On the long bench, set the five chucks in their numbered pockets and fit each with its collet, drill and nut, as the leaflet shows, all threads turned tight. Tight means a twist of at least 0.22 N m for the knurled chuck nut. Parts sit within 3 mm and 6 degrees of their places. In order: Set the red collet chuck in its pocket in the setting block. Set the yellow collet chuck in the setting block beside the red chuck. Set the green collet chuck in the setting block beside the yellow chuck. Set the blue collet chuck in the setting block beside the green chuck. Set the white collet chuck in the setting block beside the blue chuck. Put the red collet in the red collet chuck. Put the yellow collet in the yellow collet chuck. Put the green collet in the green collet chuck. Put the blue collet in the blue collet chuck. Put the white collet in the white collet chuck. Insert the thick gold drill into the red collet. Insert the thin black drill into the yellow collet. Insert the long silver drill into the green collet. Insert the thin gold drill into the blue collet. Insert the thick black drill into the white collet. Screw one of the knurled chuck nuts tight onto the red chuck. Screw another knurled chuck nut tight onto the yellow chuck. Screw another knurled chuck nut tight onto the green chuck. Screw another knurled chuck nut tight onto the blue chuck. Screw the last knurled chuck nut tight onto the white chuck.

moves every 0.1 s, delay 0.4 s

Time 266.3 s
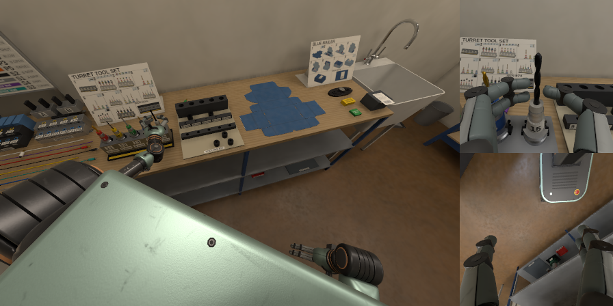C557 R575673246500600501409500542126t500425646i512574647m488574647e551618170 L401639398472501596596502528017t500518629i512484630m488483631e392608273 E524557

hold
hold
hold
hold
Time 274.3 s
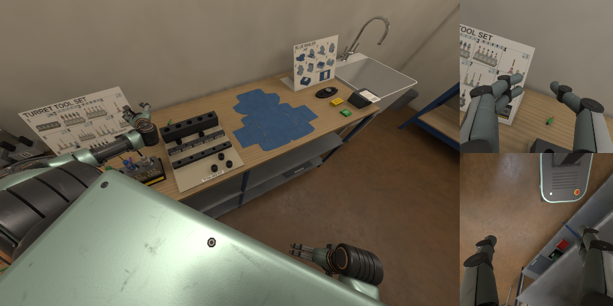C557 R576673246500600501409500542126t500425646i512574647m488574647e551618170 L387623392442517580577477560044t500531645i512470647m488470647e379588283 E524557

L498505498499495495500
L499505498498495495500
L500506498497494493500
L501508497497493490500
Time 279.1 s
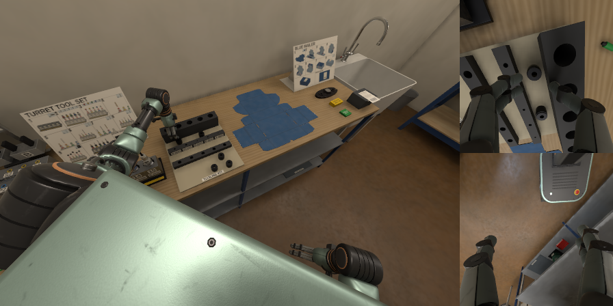C556 R575673246500600501409500542126t500425646i512574647m488574647e551618171 L423660390499600504482496598042t500529643i512470647m488470647e411605310 E524557

L492520493494449497500t500503503
L492520492495449496500
L494520491495450496500
L496521491495450496500t500505504
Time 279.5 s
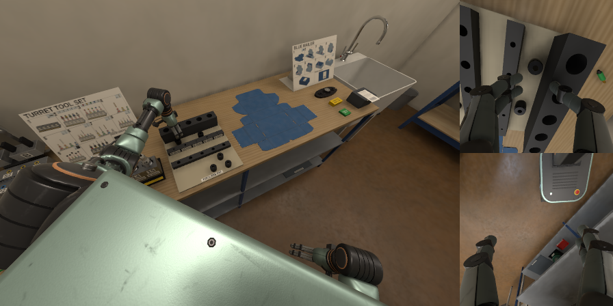C557 R575673246500600501409499542126t500425646i512574647m488574647e549618171 L424660390499600505432495573043t500530645i512470647m488470647e410605310 E524557

L497520493496454495500t500507504
L498505501499469497500t500501500
Lt500498498
L502496497
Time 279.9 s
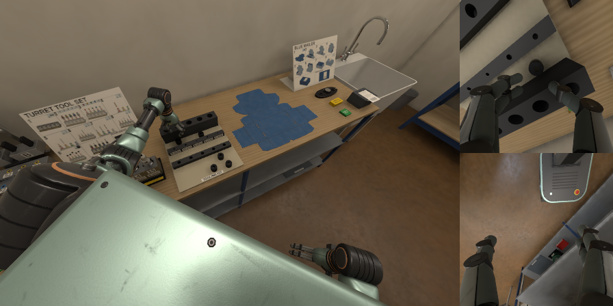C557 R575673246500600501409500542126t500425646i512574647m488574647e550618171 L423660390497600505401496512041t500528645i512470647m488470647e411605310 E524557

hold
Lt500499499
hold
hold
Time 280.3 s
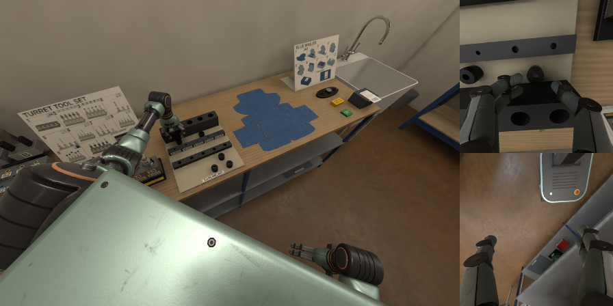C557 R576673245501600501409500542126t500425646i512574647m488574647e551618169 L424665387500600500405500468045t500533647i512470647m488470647e413606308 E524557

L500499499
L500500499
L501505500
L501512501
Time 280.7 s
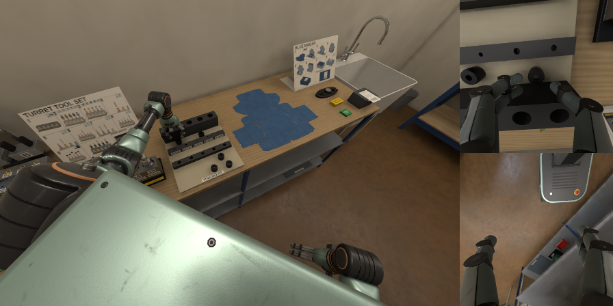C557 R575673246500600501409500542126t500425646i512574647m488574647e551618170 L423665387500600500405500469044t500531646i512470647m488470647e413606309 E524557

L501518501
L501520500
L501516499
L500509499
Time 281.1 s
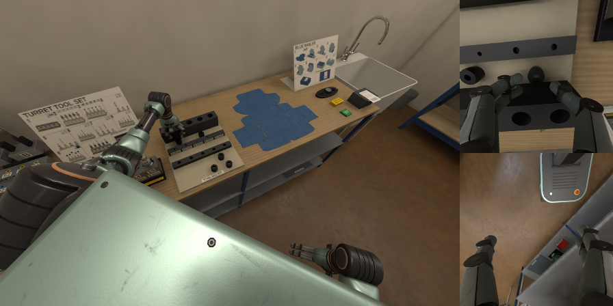C557 R575673246500600501409500542126t500425646i512574647m488574647e551618169 L423666388500600500405500469043t500531646i512470647m488470647e413606309 E524557

L500503499
hold
hold
hold
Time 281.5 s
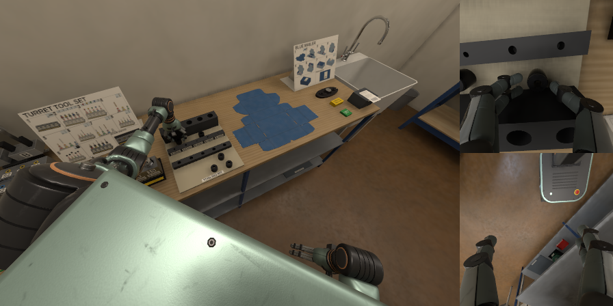C557 R575673245500600501409500542126t500425646i512574647m488574647e551618169 L424674388500600500405500469043t500531646i512470647m488470647e417607309 E524557

hold
Lt500495500i500505500m500505500
hold
Lt500495500i500505500m500505500
Lt500499500i500505500m500505500
Lt500501500i500505500m500505500
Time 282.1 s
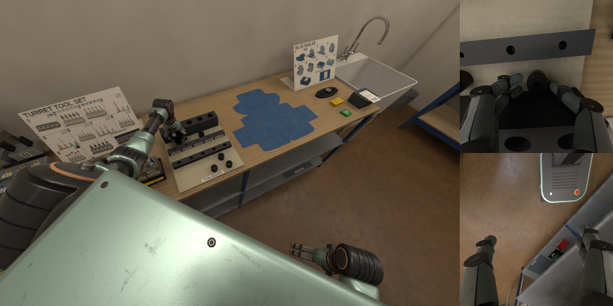C557 R575673245500600501409500542126t500425646i512574647m488574647e551618169 L424675388500600500405500469043t500531646i512470647m488470647e417607309 E524557

Lt500501500i500505500m500505500
Li500501500m500505500
Lm500505500
L500499498m500505500
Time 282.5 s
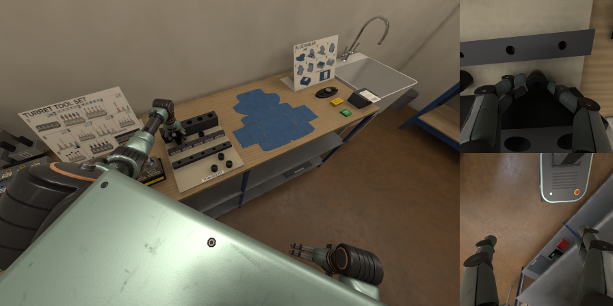C557 R575673245500600501409500542126t500425646i512574647m488574647e551618169 L424675388500600500405500469033t500527646i512477647m488477647e417607309 E524557

Lt500498499i500502499m500501499
Lt500491498i500508498m500506498
Lt500487496i500510497m500509496
L500496499t500485495i500511496m500511496
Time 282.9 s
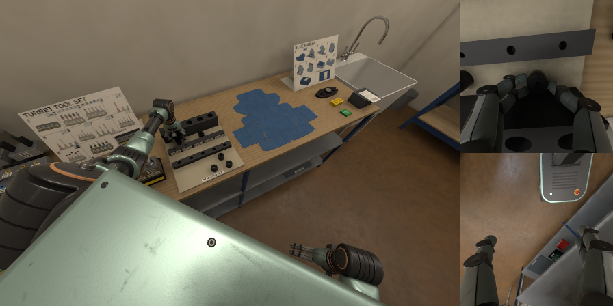C557 R575673245500600501409500542126t500425646i512574647m488574647e551618169 L424675388500600500405500469031t500528646i512478647m488482647e417607309 E524557

L500492499t500484495i500513496m500512496
L501487499t500483494i500514495
L501483499i500515495m500512495
L500483499t500482494i500516495m500513495
L500487498t500479492i500518493m500515494
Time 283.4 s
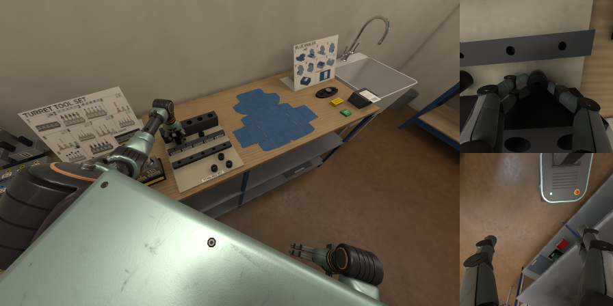C557 R575673245500600501409500542126t500425646i512574647m488574647e551618169 L424675388500600500405500469026t500525645i512480646m488484646e417607309 E524557

L500492498500490500500t500477491i500519493m500516494
L500496499500473499500t500476490i500520492m500517493
L500498499500460499500
L501498499500456500500
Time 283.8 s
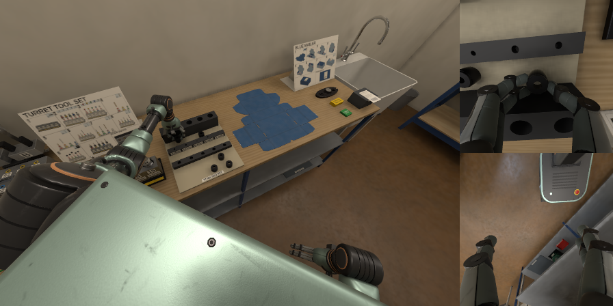C557 R575673245500600501409500542126t500425646i512574647m488574647e551618169 L424669388500600500405500469026t500525645i512480646m488484646e415606309 E524557

L499498500500454501500
L494499503500454501500
L490500506500453501500
L489501508500453500500
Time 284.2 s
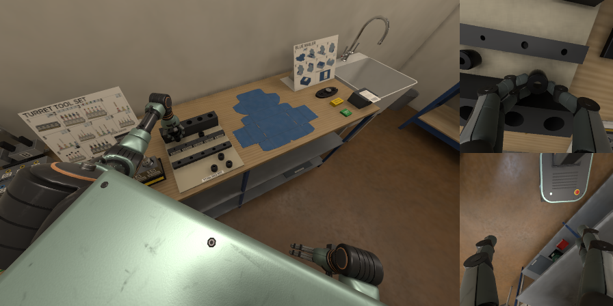C557 R575673245500600501409500542126t500425646i512574647m488574647e551618169 L424667388501600500420501440025t500524645i512480646m488484646e414606309 E524557

L488499509500461500500
L489494511500476500500
L492482514502486500500
L496467518504488500500
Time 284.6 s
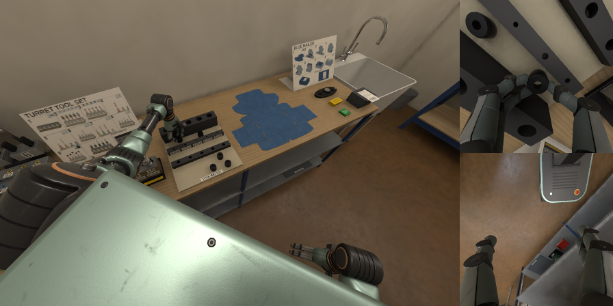C556 R575673246500600501409499542126t500425646i512574647m488574647e549618172 L425667388500600500471500404024t500525645i512481646m488487646e413607310 E524557

L499457518505487500500
L504451515506485500500m500516493
L506448513507485500500
L506447512508485501500
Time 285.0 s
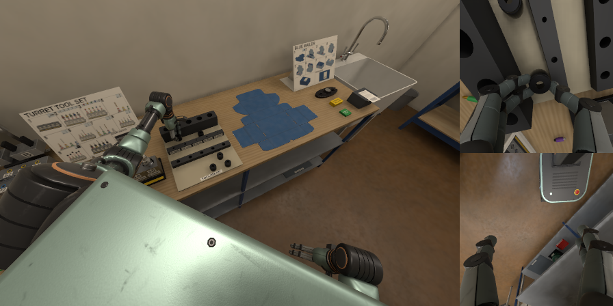C557 R575673246500600501409500542126t500425646i512574647m488574647e550618171 L424663389499600503509503400024t500527645i512483645m488488645e412606310 E524557

L505449513507485501500
L503453513506486500500
L503459512506488500500
L503466510505490501500
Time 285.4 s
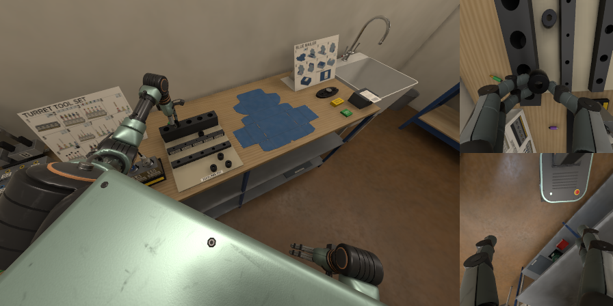C557 R575673245500600501409500542126t500425646i512574647m488574647e551618169 L426644396498599511529511405024t500526645i512482646m488487645e411601312 E524557

L503475506504493500500
L502483503503495500500
L501489501
hold
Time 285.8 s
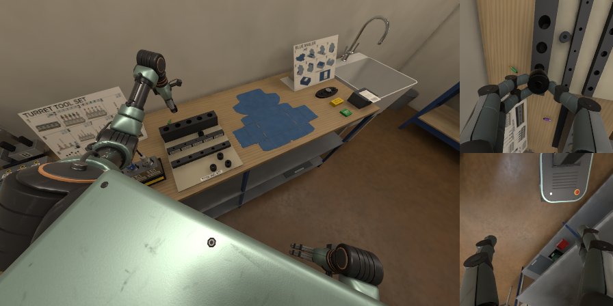C557 R575673245500600501409500542126t500425646i512574647m488574647e551618169 L427625402494598520548520415024t500526645i512482646m488487645e413596318 E524557

hold
hold
hold
hold
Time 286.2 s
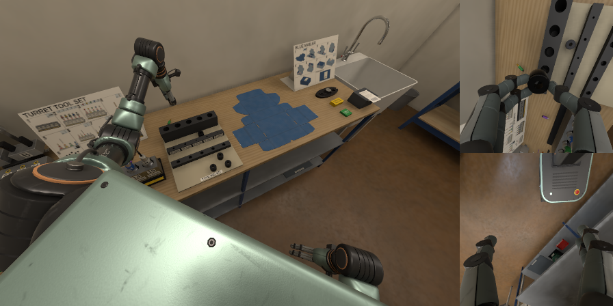C557 R575673245500600501409500542126t500425646i512574647m488574647e551618169 L427617405492597524554524420024t500526645i512482646m488487645e415594321 E524557

L501499497
hold
hold
hold
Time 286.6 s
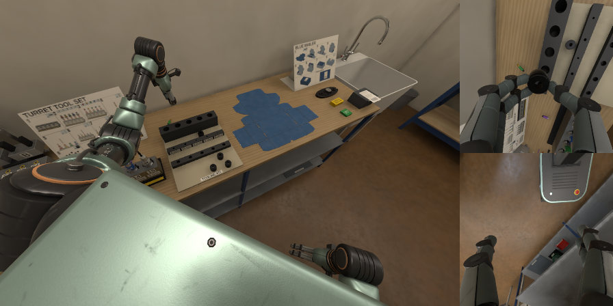C557 R575673245500600501409500542126t500425646i512574647m488574647e551618169 L428617405492597523554524419024t500526645i512482646m488487645e415594321 E524557

B498500503
B493500513
B486500528
B479499543
B473499555
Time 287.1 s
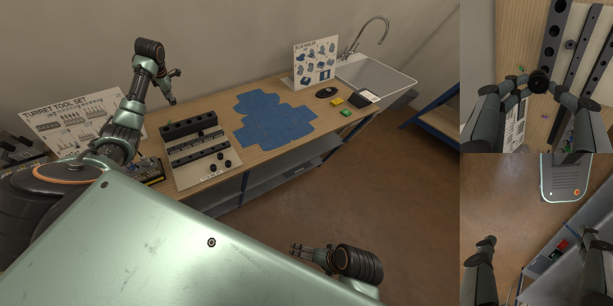C557 R575673245500600501409500542126t500425646i512574647m488574647e551618169 L428617404492597523554524419024t500526645i512482646m488487645e415594320 E524557

B468498564
B464498572
B463497576
B463497576
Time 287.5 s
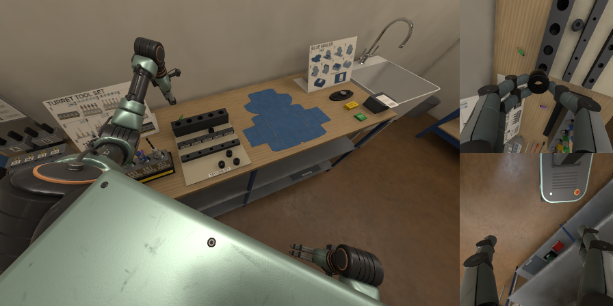C557 R575673244500600501409500542126t500425646i512574647m488574647e550618168 L427617404492597523554524419024t500526645i512482646m488487645e416594322 E524557

Lt500476491i500520492m500517492 B465497572
B468498566
B472499556
B479499542
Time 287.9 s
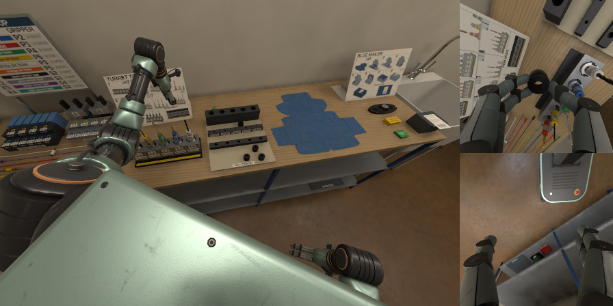C557 R576673245501600501409500542126t500425646i512574647m488574647e551618169 L428617404492597523554524419024t500526645i512482646m488487645e419594324 E524557

B486499529
B494500514
hold
hold
